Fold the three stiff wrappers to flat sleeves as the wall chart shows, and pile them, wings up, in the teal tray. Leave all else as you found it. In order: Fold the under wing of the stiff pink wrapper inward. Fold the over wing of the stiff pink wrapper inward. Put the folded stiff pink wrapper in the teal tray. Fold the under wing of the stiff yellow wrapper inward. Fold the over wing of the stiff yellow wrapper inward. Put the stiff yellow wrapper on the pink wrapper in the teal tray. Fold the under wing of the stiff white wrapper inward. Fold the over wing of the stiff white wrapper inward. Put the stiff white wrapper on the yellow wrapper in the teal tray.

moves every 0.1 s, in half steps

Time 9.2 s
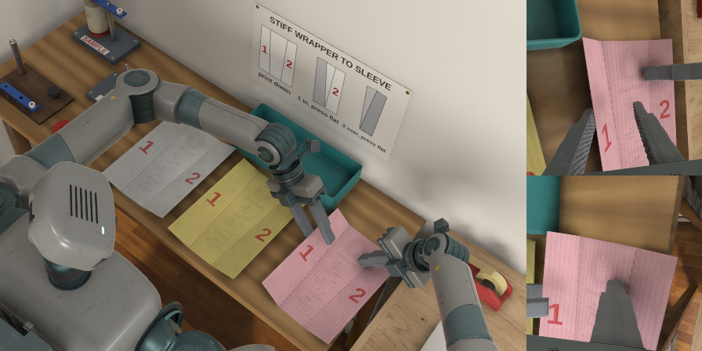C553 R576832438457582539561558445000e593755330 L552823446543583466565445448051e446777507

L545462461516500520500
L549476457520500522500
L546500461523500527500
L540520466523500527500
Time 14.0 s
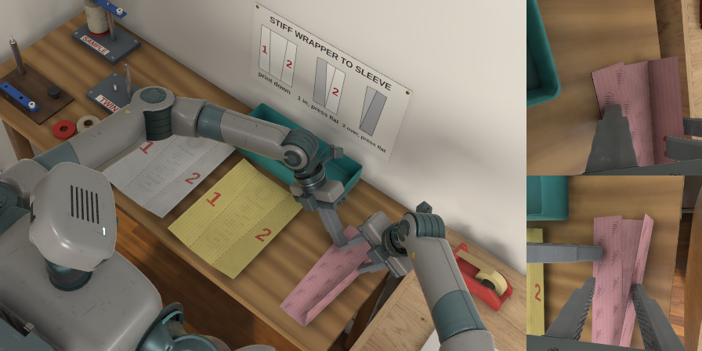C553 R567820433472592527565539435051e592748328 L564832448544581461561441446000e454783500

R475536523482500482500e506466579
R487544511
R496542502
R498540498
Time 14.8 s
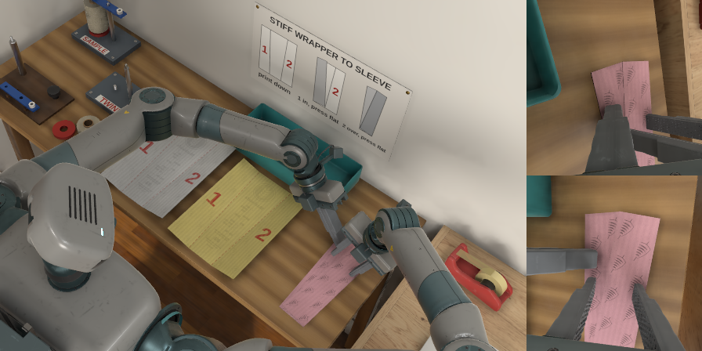C553 R565831435479595522567530433050e593746339 L564832448544581462560441446000e454783500

L496496500
L496482500
R500528498 L496472498
L500466498
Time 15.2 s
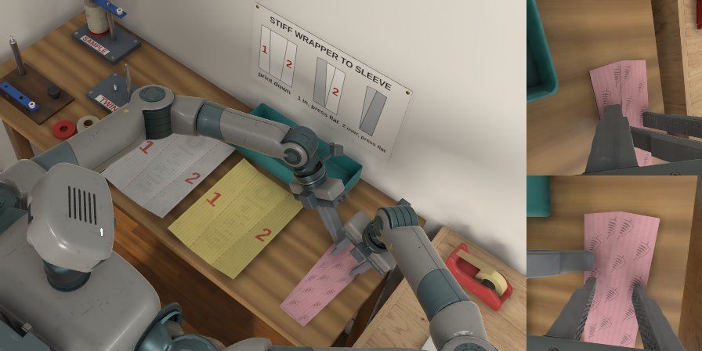C553 R565831435479596521567529432049e593746340 L564829448543582462561442446000e455782500

L500468500
R498524498 L502470502
R498508500 L500470502
R498490500 L500472500
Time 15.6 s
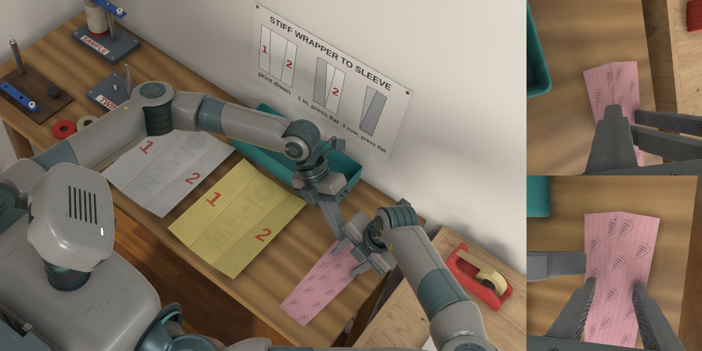C553 R565831435479596521567530432050e593746340 L564824448543582462561442446000e455779500

R498470498 L498474500
R498456498e497486490 L496478498
R496458500e497482494
R496472500
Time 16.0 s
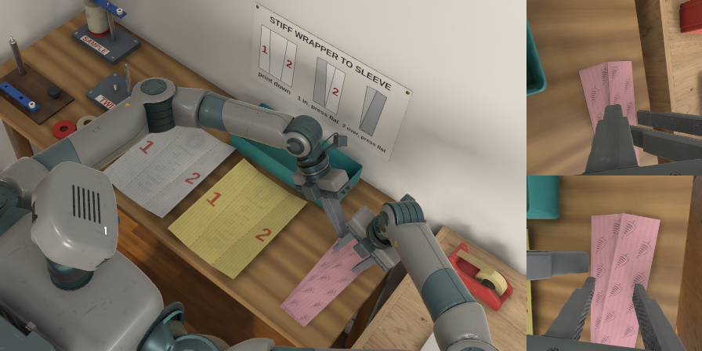C553 R565825435478595522567531432051e592744338 L564821448543582462561442446000e455776501

hold
hold
L500498500
R494496497498500498540 L496494502500500500540
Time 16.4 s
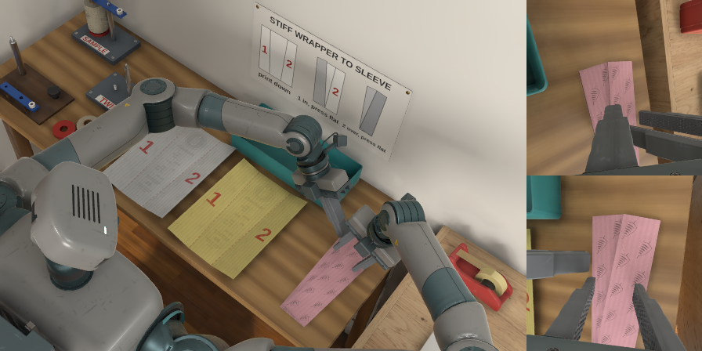C553 R565824435478595522567531432051e592744338 L564821448543582462561442446002e455776501

R482488484495498493540 L478472516502500500540
R465478470487496487540 L456452531502500500533e467470529
R445480452482496480510 L429452547e441472546
R430490438477494475500 L406468554500498500500e415488557
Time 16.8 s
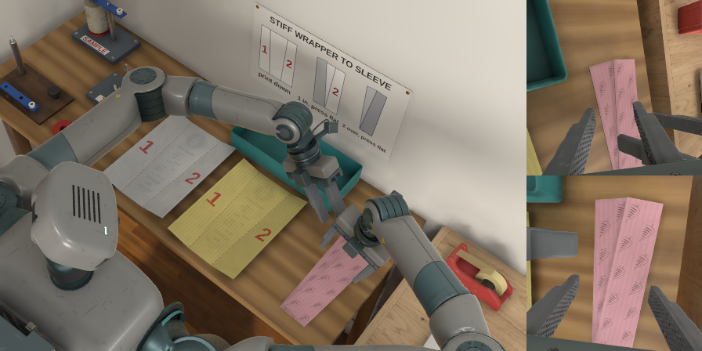C553 R560822430486598515570521432094e592740339 L557815453543582463561443445051e450772505

R427506430473494473500 L393488557500496500500e401502560
R433520434473494473500 L391494559e393508557
R453538453480494480500 L391498557500496500500e394504551
R473552473 L391498557498496502500
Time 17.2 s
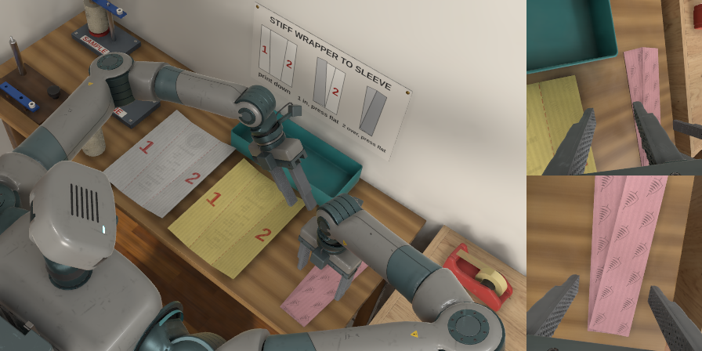C553 R549826420500600501574501433094e590733348 L538814463545582464562443447051e432772515

R489554489 L391498557498496502500
R496544496e511536511 L391496557500496502500
R498528500e509534507 L389496556500496500500
R498516500e508530503 L389496558500496500500
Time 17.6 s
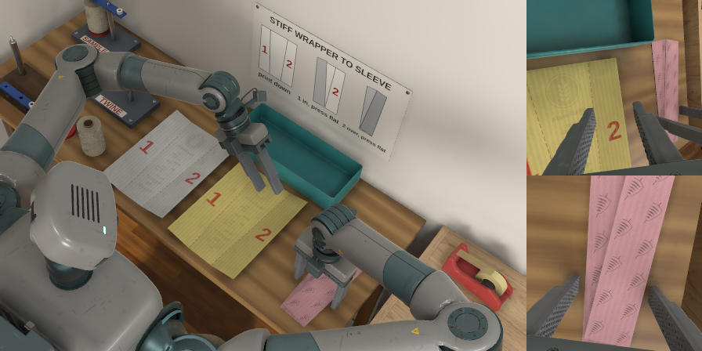C553 R549833419500600500574500433094e592738351 L520813473546582465564442449051e412773521

Re504520502 L389498558500496500500
L391496559500496502500
L391498557500496502500
L393498555500496502500
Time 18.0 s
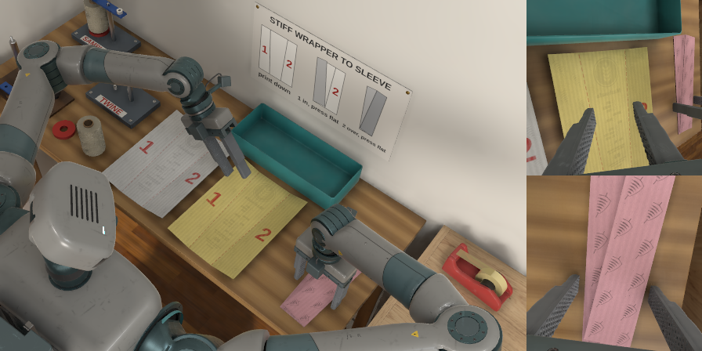C553 R549834419500600500575500433093e592740350 L501813483546582466566443451051e391774524

L408498546
L430496537500498500500
L458498520
hold
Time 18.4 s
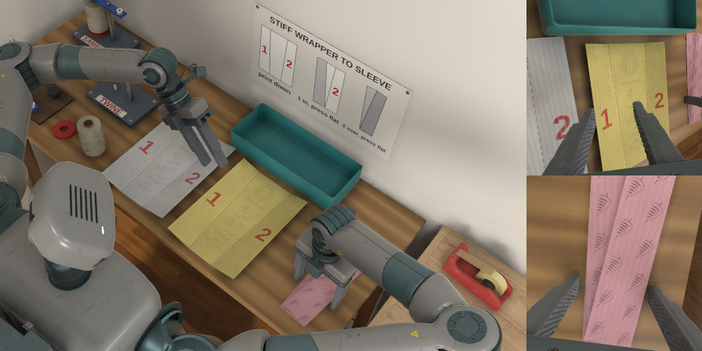C553 R549834419500600500575500433093e592741350 L489813489547582467566442452051e376774523

hold
L500498500
hold
R498502498500500500496
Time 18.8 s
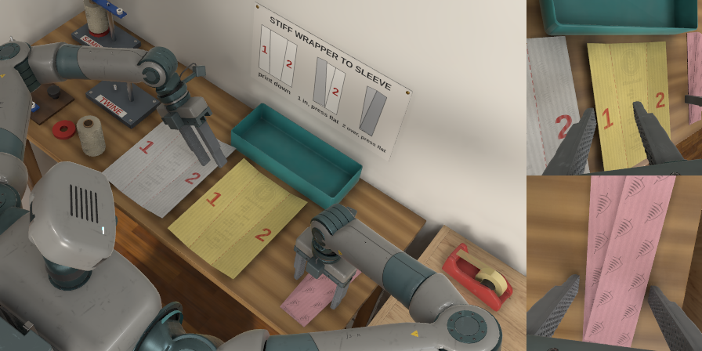C553 R549834419500600500574500433093e592741350 L489813489547582467566443452051e375774523

hold
hold
R498504498500500500496
hold
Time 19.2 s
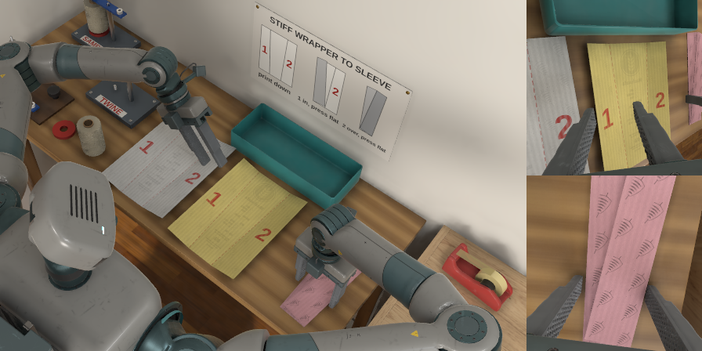C553 R549834419500600500574500433085e592741350 L489813489547582467566443452051e375774523

R498504498500500500496
hold
R500504500500500500496
hold
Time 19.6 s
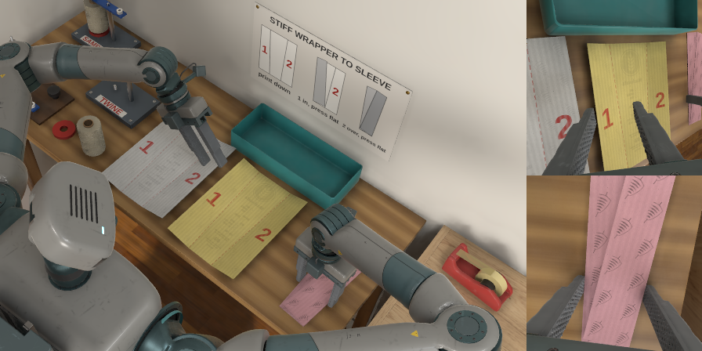C553 R549834419500600500574500433080e592741350 L489813489547582467566443452051e375774523

hold
hold
R500502498500500500496
R498500498
R498488498
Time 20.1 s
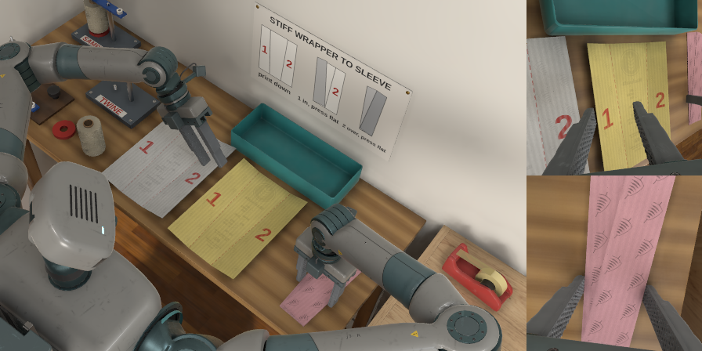C553 R549834419500600500574500433079e592741350 L489813489547582467566443452051e375774523

R496470496
R494430495 L498498498
R491396493e486450480
R490374499500504500500e482438484
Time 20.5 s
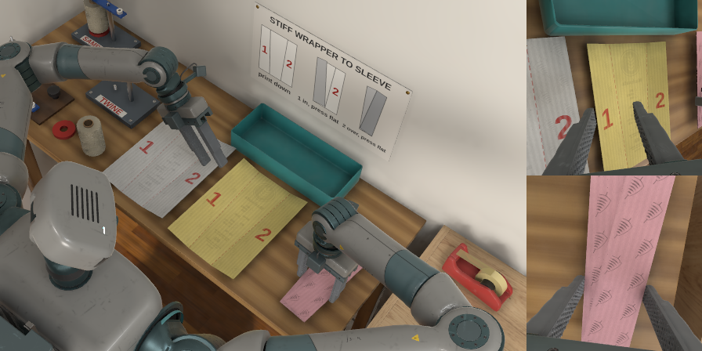C553 R548824418500600500574500433079e591737348 L489813489547582467566443452051e375774523

R487374511500510500500e478434502
R483406542498522500500
R480444574500534500500
R478478596500542500500
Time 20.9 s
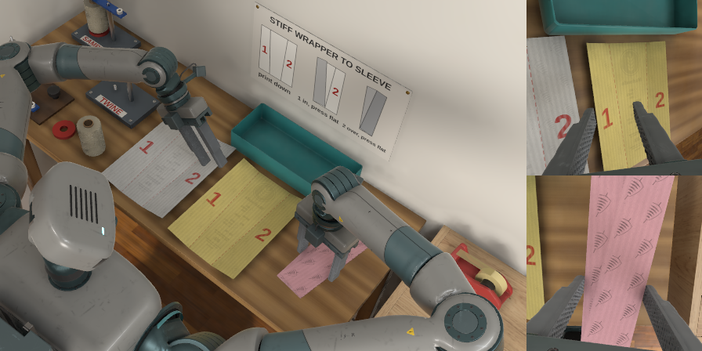C553 R546807424500600500567500425079e588726352 L489813489547582467566443452051e375774523

R476494606500546500500e478468608
R478500606502546500500e472472612
R478502606502546500500
R478500606502546498500
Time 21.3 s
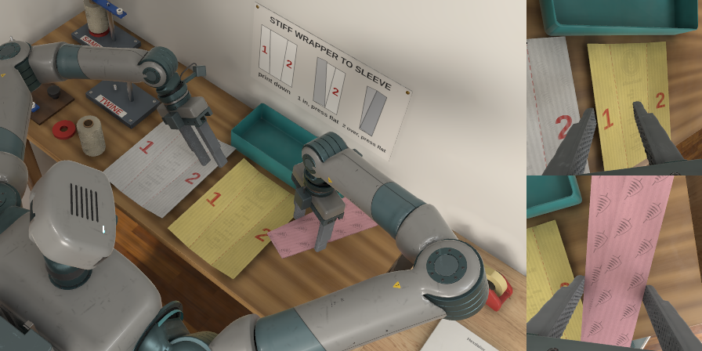C553 R542807442500600499544499410079e583721370 L489813489547582467566443452051e375774523

R478500606502548498500
R478500608502548498500
R478502606502546500500
R478502606504546500500e453496596
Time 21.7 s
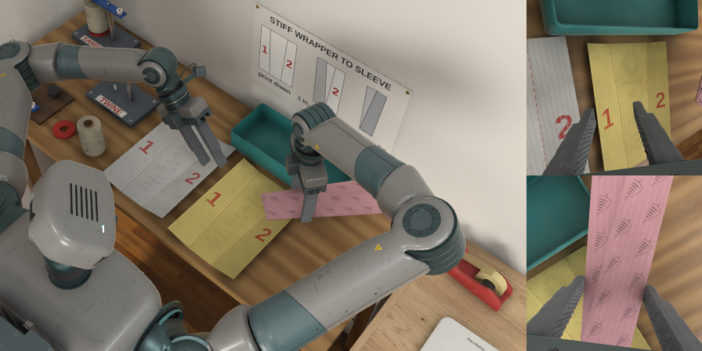C553 R538807461500600499517499401079e576719388 L489813489547582467566443452051e375774523

R480502607504546500500
R480500607504546498500
R480500607502546498500
R479500604502546498500
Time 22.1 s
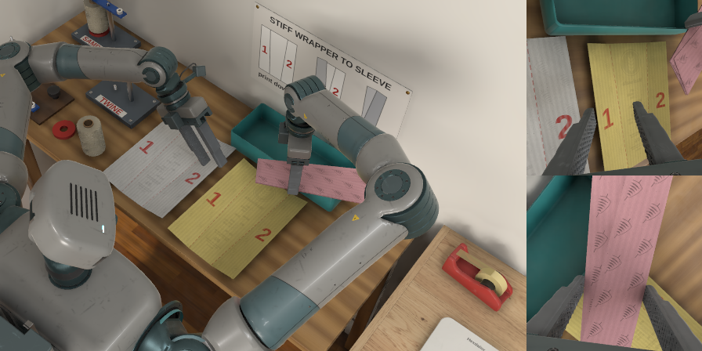C553 R535807480500600500489500401079e567719404 L489813489547582467566443452051e375774523

R479500604502548500500
R478500606502548500500
R478502606502548500500
R480502607502546498500e422528588
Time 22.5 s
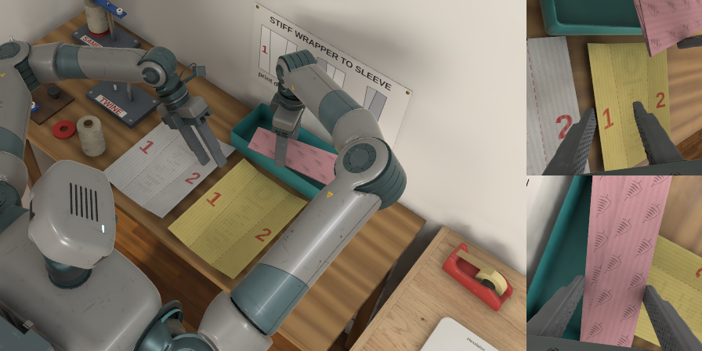C553 R531808498500600499461500408079e556722419 L489813489547582467566443452051e375774523

R481500603502544498500e419530584
R485498587502538498500
R487498565502530498500
R494500538
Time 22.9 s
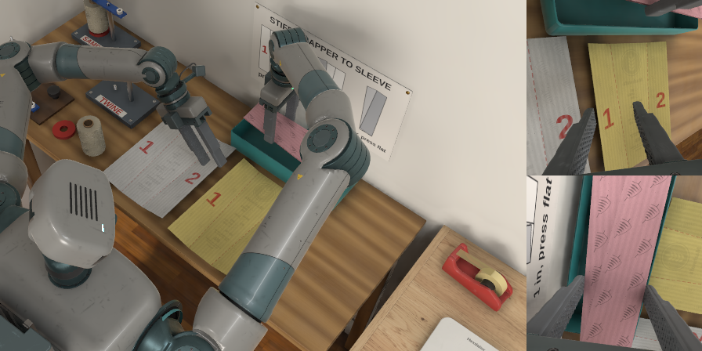C553 R527808514501600499440500420079e543727432 L489813489547582467566443452051e375774523

R498498516502508500500
R500498502502502500500
hold
R500498496
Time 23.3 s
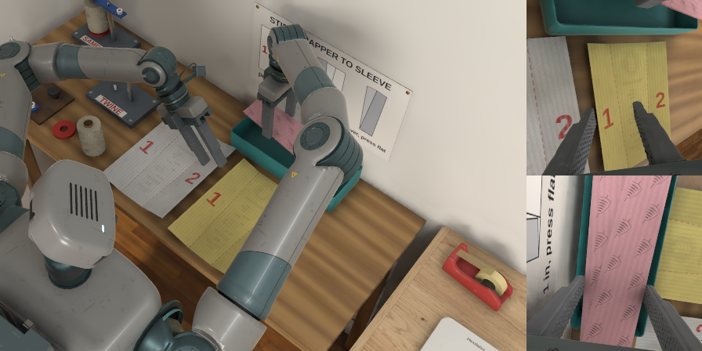C553 R527808517501600500438501422079e541728433 L489813489547582467566443452051e375774523

R500504496
R502530496
R502562496
R503594494
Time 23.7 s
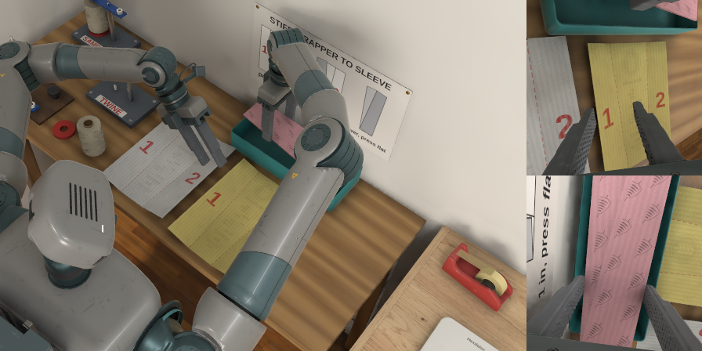C553 R527813517501600500438501422079e542730434 L489813489547582467566443452051e375774523

R503606494
R503592494502498500500
R500566496
R500540496
